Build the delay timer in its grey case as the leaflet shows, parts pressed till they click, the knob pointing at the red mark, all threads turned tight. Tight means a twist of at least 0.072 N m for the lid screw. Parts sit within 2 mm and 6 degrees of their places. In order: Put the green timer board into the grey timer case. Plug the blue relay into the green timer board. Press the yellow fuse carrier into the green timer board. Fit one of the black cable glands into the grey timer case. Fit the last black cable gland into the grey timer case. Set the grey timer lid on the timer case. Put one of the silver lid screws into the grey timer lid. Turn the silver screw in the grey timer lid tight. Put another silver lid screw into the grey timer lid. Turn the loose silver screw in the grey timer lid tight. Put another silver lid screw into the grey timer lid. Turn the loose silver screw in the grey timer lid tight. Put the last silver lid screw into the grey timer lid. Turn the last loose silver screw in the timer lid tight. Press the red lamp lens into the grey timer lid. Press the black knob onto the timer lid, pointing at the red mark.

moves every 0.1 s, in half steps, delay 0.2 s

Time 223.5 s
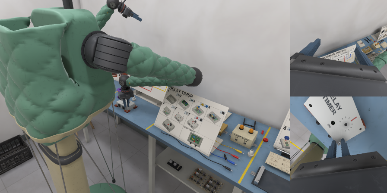C530 R464700568500600501581500559016e567605507 L492548634583550523522509403110e361609635

R501498496499384502500
R501498496500388500500e487434545
R500498497500386500500
R498498499500384500500
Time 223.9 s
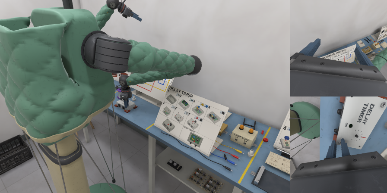C530 R464700568500600500511500599016e565591516 L492548634583550523522509403110e361609635

R500498497500384500500
R501498498500388500500
R501498498500386500500e471440542
R501498498500386500500
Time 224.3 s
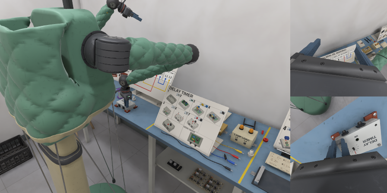C530 R464700568500600500433500574016e561578524 L492548634583550523522509403110e361609635

R501498498500384500500
R498498496500384500500
R497498497500386500500e461448538
R498498499500384500500
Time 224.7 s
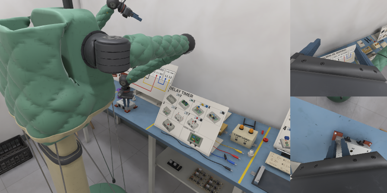C530 R464700568500600500400500501016e555565532 L492548634583550523522509403110e361609635

R500498500500386500500
R500498497500390500500e454454534
R498498496500432500500
R497498497500474500484
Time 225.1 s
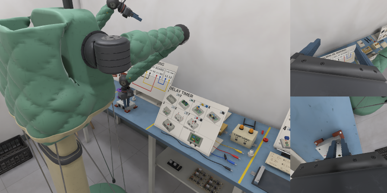C530 R464700568500600500432500426016e546554540 L492548634583550523522509403110e361609635

hold
hold
hold
hold
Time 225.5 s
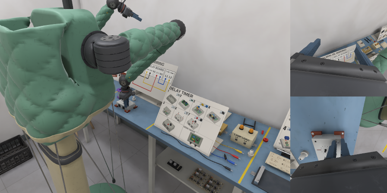C530 R464700568500600500449500414008e545552541 L492548634583550523522509403110e362609635

hold
hold
R500498494500508500500
R500500494500548500500
R500500494500590500500
